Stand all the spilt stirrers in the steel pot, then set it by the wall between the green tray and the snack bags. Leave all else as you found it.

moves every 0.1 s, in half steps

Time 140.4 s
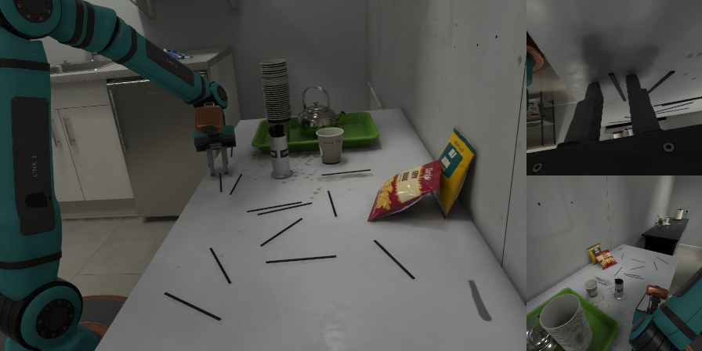C522 R460605520508571430599500511024

R500500500500500500476
hold
hold
hold
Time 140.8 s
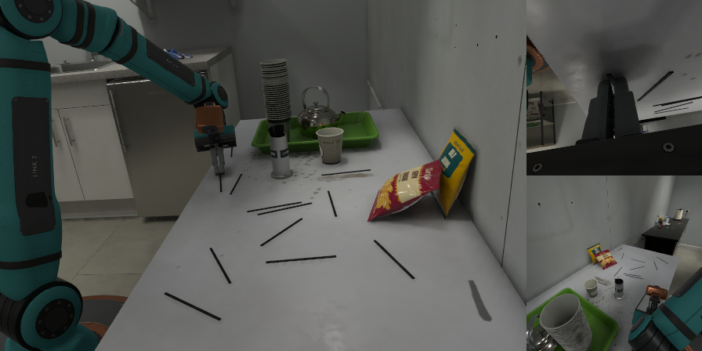C522 R461605520508571430599500511003

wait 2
R509478497516504498500
R523456494533506498500
R540430491544508496500
R548422489545508497500
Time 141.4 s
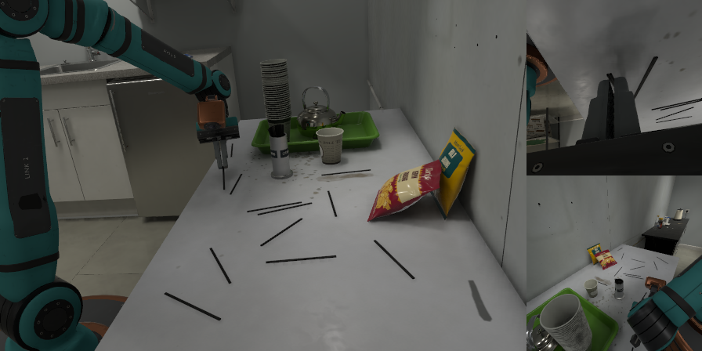C522 R464599519506581441600498508003

R554420488545508497500
R554418488545508497500
R552418487545508494500
R549416487545508494500
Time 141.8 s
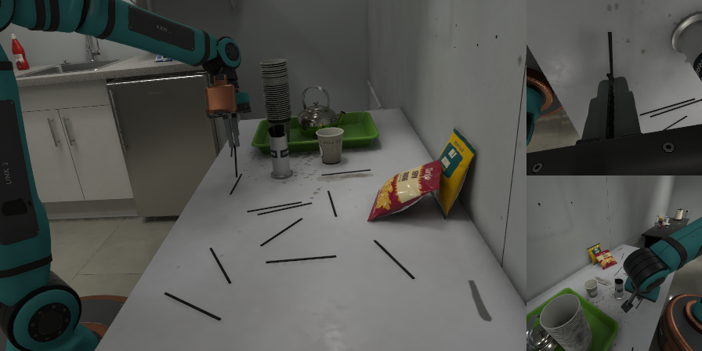C522 R475585517505594466600495501003

R545418487545508494500
R545418487545508497500
R539418488545508497500
R538418490545508497500
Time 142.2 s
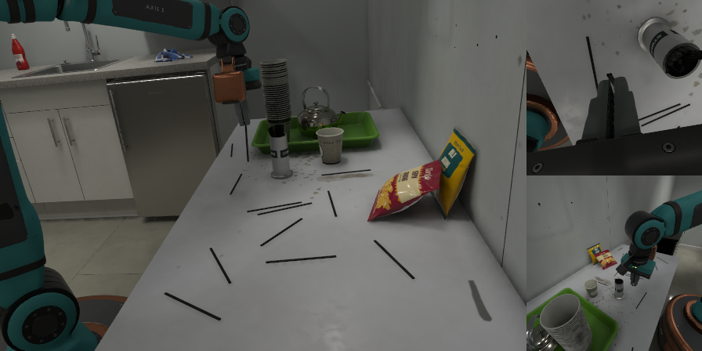C522 R483570515506600494600494494003

R531420490545508494500
R527422492545508494500
R517426497544508496500
R510432499545508497500
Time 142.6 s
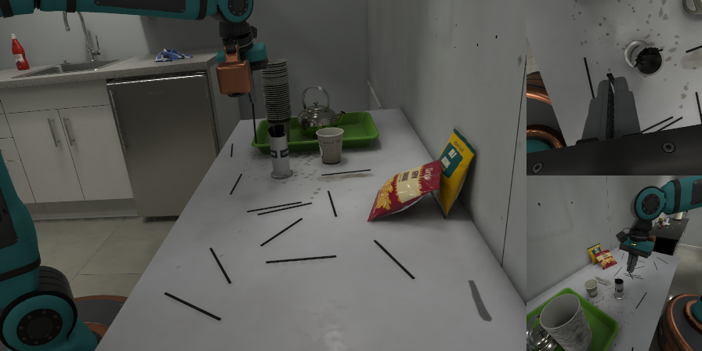C522 R489556514509597522599494488003

R496446499545508497500
R486462496544508496500
R483478496529506496500
hold
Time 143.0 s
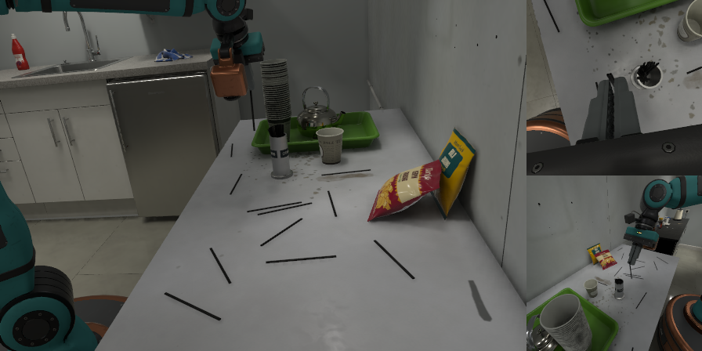C522 R487549513513588546598495481003

R496498499503500499500
hold
hold
R522504493516502498500
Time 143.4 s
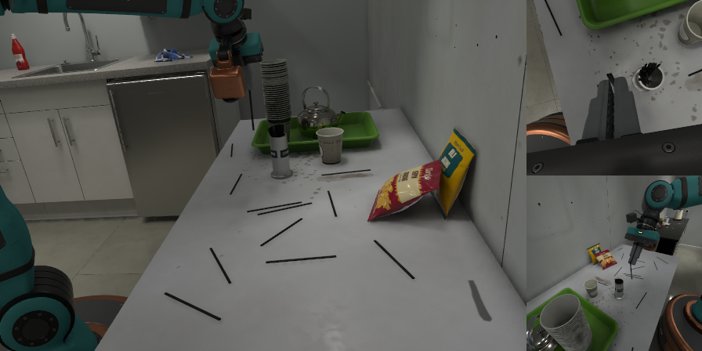C522 R487549513513587547598496481003

R548510486532506500500
R562514479544508498500
R556510477543508497500
R534510485529506496500
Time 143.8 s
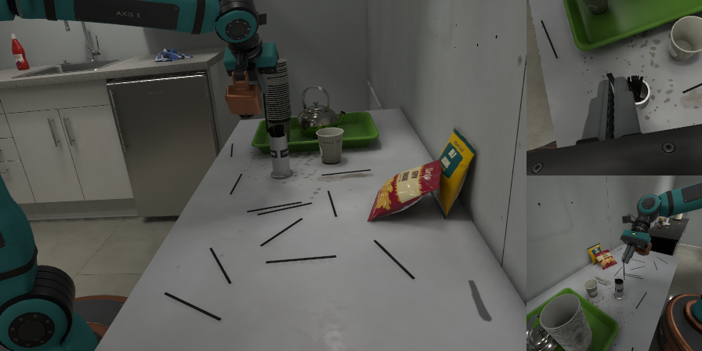C522 R496551511515577562598499478003

R516520491
R503538499
R498554499
R497566501
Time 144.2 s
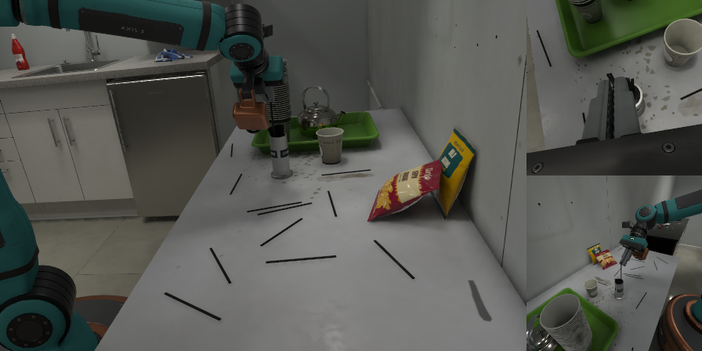C522 R499557510517571569597500476003

R498570499
R498564499
R497552498500500500517
R496530499
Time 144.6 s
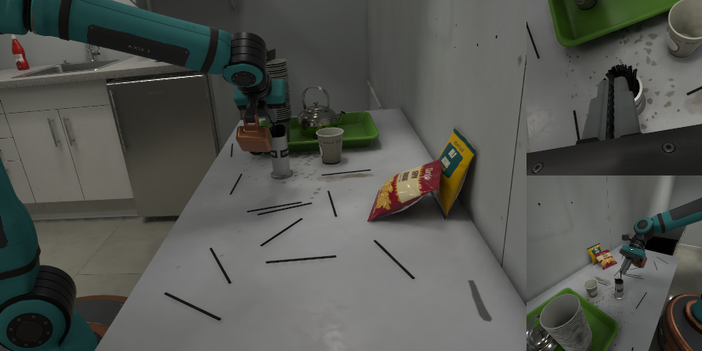C522 R499569510517571569597500476007

hold
hold
hold
hold
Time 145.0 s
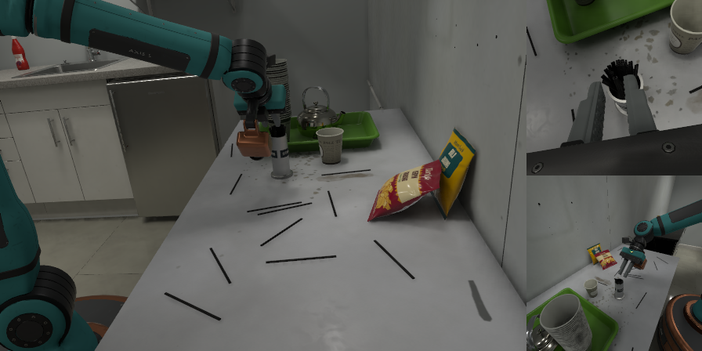C522 R499571510517571569597500476020

R496478499483498503508
R489462502469498506500
R471454512458498508500
R451466520456498509500
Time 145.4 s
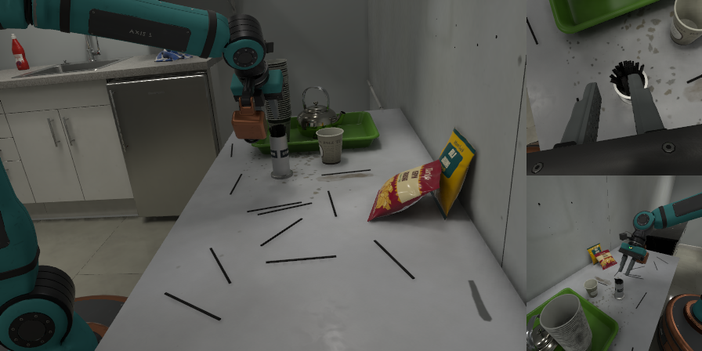C522 R496566511513583555597500477028

R438492528456496509500
R435518529456496509500
R437542525456496509500
R441552523456498509500
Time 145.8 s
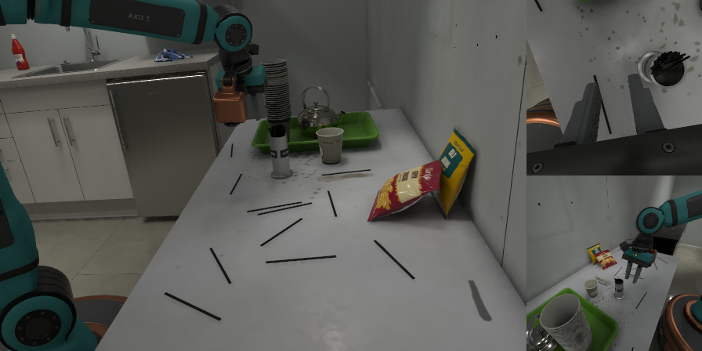C522 R485570516508595529598499479028

R448560520456496509500
R454564518456496512500
R459568514456496512500
R466570508456498512500
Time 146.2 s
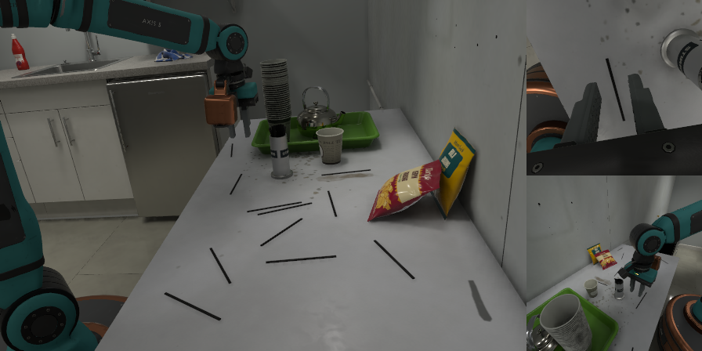C522 R477582519501600502598499481028

R474564502456498509500
R484554499458496508500
R491532499472498505500
hold
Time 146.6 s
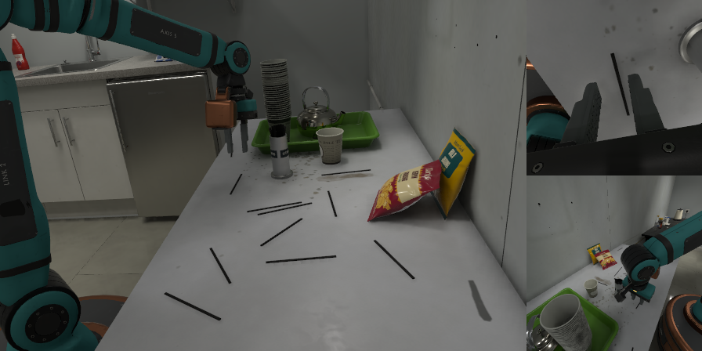C522 R475591519497598479598500483028

R497500498497500501500
hold
hold
R496522485489500502496
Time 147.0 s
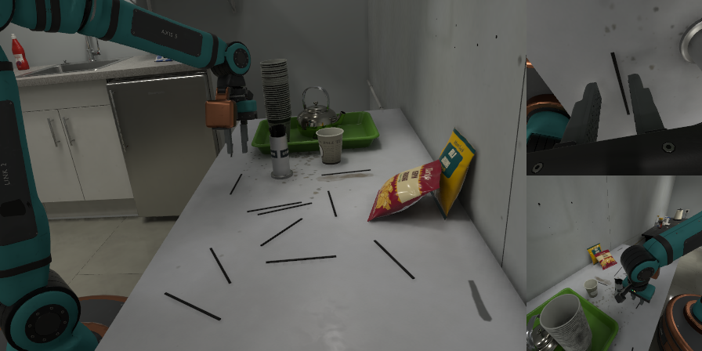C522 R474591519496598479599500483028

R495546472481500504500
R493564471472500505500
R495560479469500506500
R497546491468500505500
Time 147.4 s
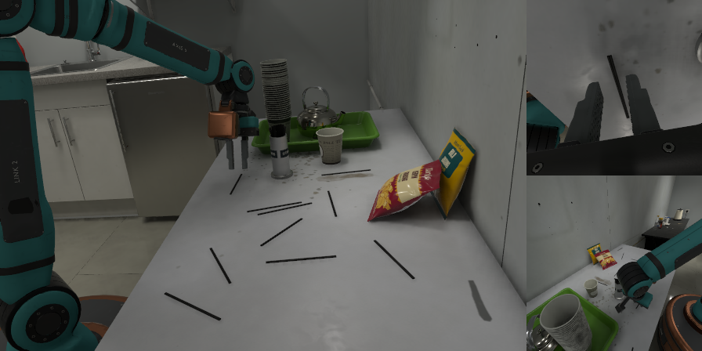C522 R474602514493592462599500483024

R498530496471500504500
R498516499481500504500
hold
R497502498
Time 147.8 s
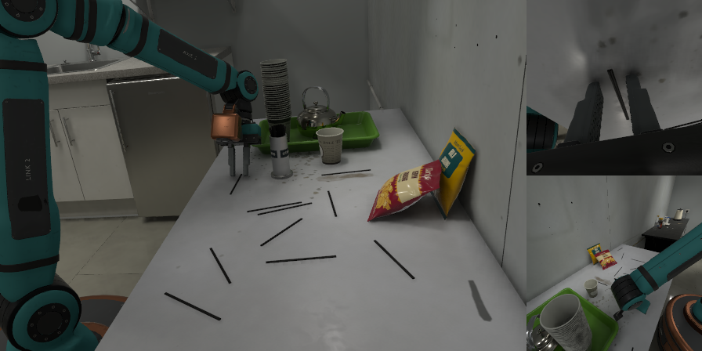C522 R474605514491587452599501483024

hold
R498498499501500498476
hold
R497498501500500500500
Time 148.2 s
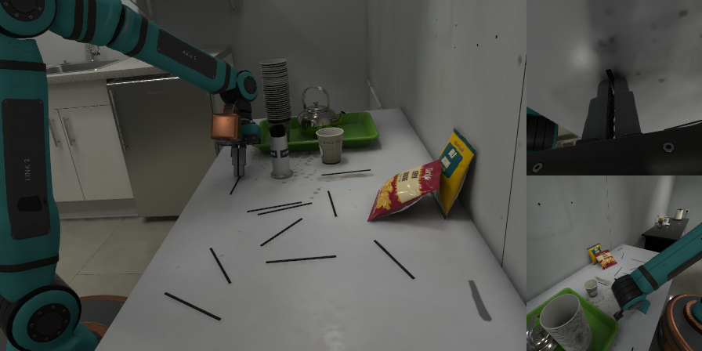C522 R474606514492588453599500483003

hold
hold
hold
R497474498516498498500
R498446496531498497500
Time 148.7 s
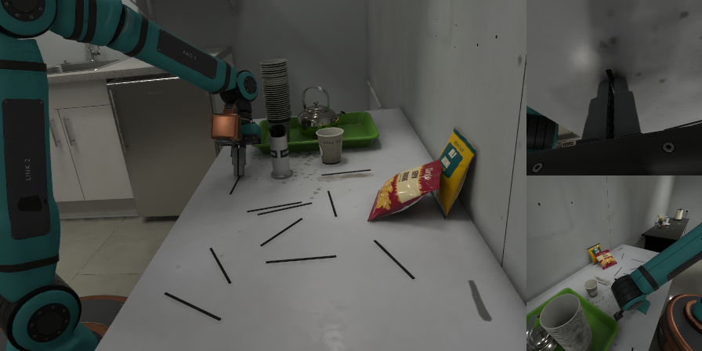C522 R474606514491588452599500483003

R499416494545498494500
R501406496545498494500
R504404498545496494500
R506404499545496494500
